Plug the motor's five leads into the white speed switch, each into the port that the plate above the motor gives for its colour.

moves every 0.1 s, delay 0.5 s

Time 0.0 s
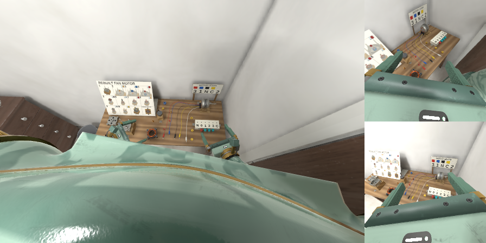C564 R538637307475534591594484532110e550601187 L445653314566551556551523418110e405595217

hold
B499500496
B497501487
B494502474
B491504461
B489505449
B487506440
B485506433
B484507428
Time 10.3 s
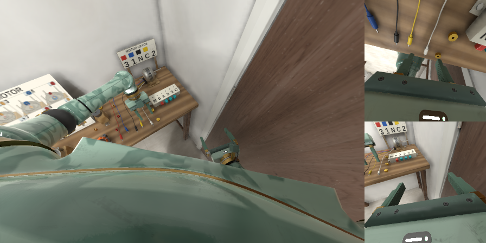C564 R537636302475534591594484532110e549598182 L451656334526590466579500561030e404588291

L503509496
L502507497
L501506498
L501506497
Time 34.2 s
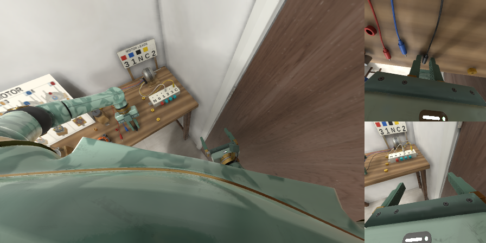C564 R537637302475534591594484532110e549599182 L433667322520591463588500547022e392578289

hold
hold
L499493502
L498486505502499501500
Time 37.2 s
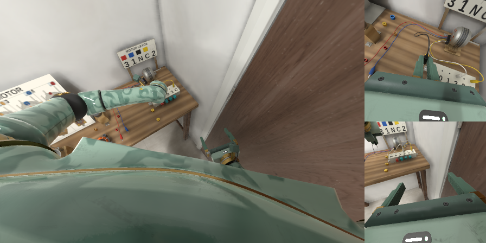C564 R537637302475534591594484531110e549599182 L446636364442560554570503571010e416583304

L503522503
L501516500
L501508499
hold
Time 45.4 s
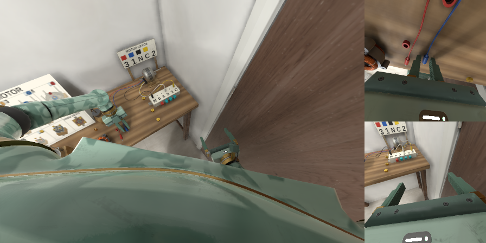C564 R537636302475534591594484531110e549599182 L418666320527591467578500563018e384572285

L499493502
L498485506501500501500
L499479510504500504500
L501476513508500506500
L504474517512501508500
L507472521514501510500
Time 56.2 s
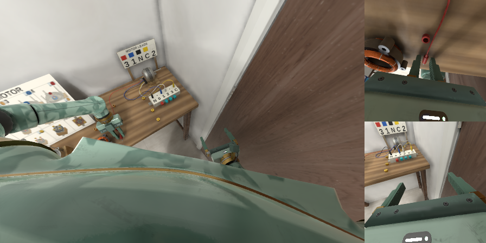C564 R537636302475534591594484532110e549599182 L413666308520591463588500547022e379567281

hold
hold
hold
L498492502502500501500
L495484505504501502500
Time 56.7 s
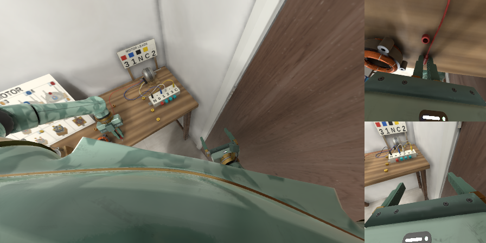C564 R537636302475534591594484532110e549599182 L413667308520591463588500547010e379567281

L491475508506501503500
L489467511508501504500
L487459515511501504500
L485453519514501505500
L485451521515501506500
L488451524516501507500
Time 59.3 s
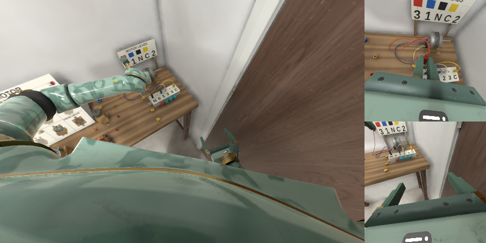C564 R537636302475534591594484531110e548598182 L449622376474561575594498534010e403578301

L530532512501501501500
L520527507500501500500
L511522503
L506516501
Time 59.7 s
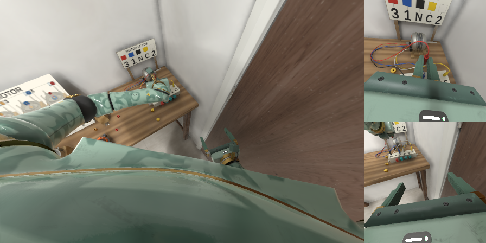C564 R537636302475534591594484531110e548598182 L467634386471543586595500532010e427587304

L503508500
L500503499
hold
hold
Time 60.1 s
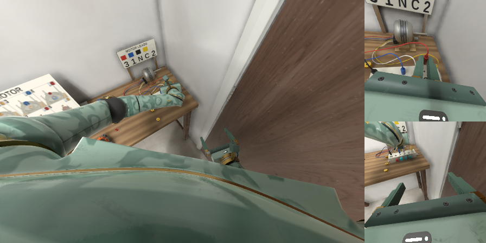C564 R537636302475534591594484531110e548598182 L478646391471540587595500532010e445588304

hold
L501503499
L501506498
L501506498
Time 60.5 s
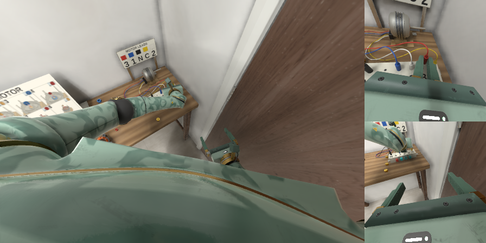C564 R537636302475534591594484531110e548598182 L479649391471541587595500531010e448589304

L500505499
L500505499
L500505499
L500506500
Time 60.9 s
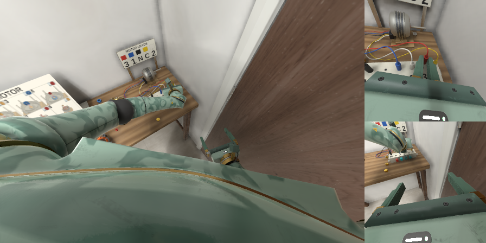C564 R537636302475534591594484532110e548598182 L480650391472541587595500531010e449589304

L500507500
hold
hold
L500507499
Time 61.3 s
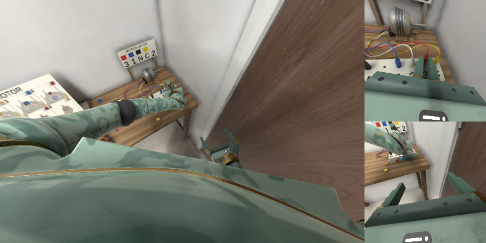C564 R537636302475534591594484531110e548598182 L479653391471541587595500531010e451589303

L500511499
L500514499
L500516499
L500513500
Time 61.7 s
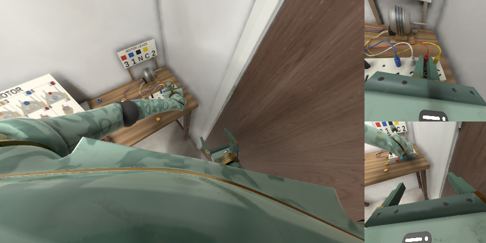C564 R537636302475534591594484531110e548598183 L479654391471540587595500532010e453589303

L500513499
L500514499
L500513499
L500508499
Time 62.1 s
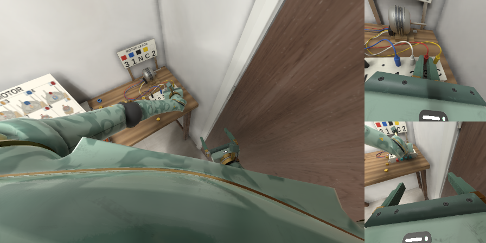C564 R537636302475534591594484531110e548599183 L479655391471538588595500531011e457590302

L500502499
L500499499
L500497499
hold
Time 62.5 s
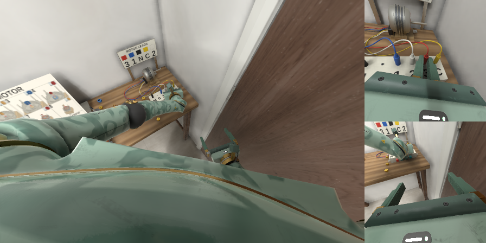C564 R537636302475534591594484531110e549599183 L479656392471537588595500532011e459590302

hold
L501498499500500500512
L501499499
hold
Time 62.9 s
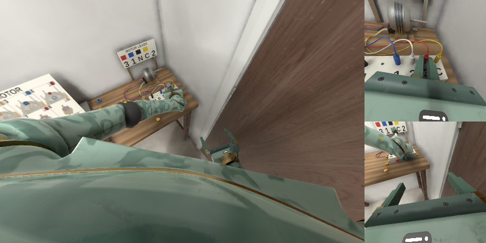C564 R537636302475534591594484532110e548598182 L479656390471541587595500531010e454590302

hold
L501497495
L504493487e485501501
L507485476497500499500
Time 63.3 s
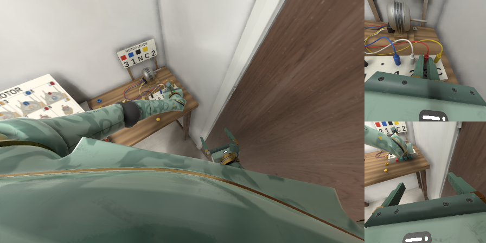C564 R537636302475534591594484531110e548598182 L480656390472542586595500531022e454590302

L510475469493500498500
L509466472491500497500
L507461479490500497500
L504464487491500497500
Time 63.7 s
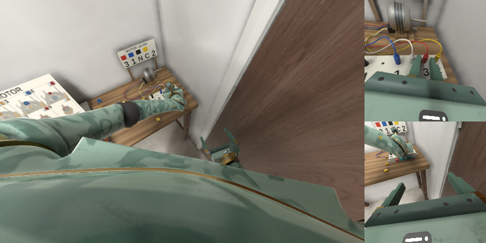C564 R537636302475534591594484532110e548598182 L480655389471542586595500531022e450590302

L502471494493500498500
L501479498496499499500
L500486500498499499500
L500493500
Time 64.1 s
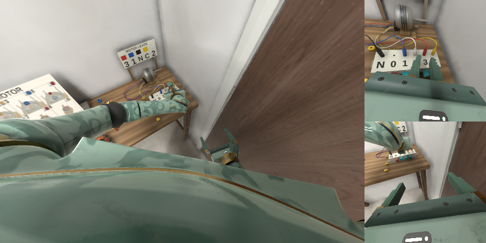C564 R537636302475534591594484532110e549599182 L484643377474551582595500531022e436591302

hold
hold
hold
hold
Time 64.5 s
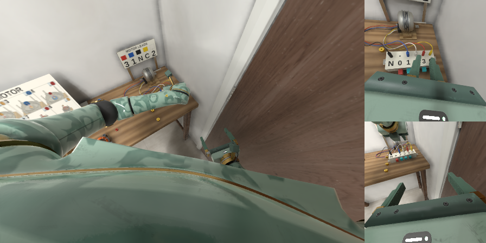C564 R537636302475534591594484532110e549599182 L485632374475559577595500531022e433590303

hold
hold
hold
hold
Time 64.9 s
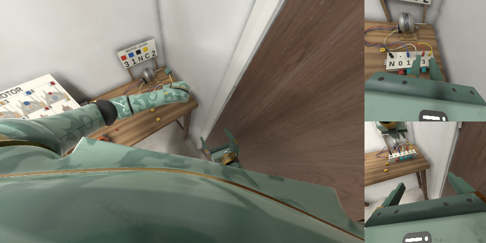C564 R537636302475534591594484532110e549599182 L485631374475560576595499531022e433590303

L500499500
hold
hold
hold
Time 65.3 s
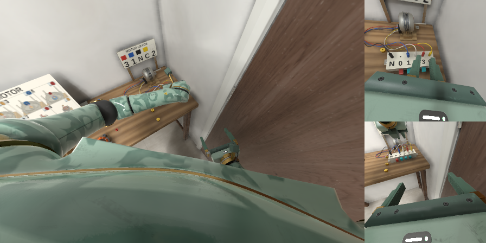C564 R537636302475534591594484532110e549599182 L485631374475560576595499531022e433590303

hold
hold
hold
hold
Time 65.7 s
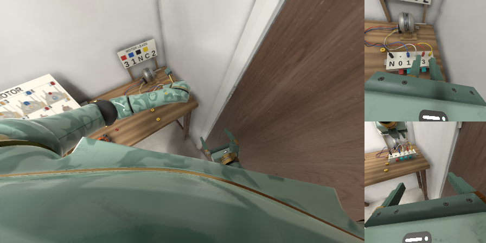C564 R537636302475534591594484531110e549599182 L485631374475560576595499531022e433590303

done
